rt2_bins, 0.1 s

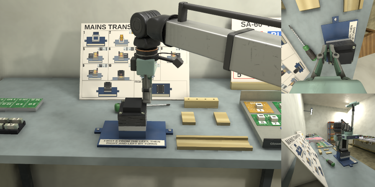R 601 -571 103, 0 0 -100, 11 99 0, 8. Base. Camera 566 285 505, 6 -91 -41, -100 -6 -2

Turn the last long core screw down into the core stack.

0 128 126 128 128 128 172 208 128 128 128
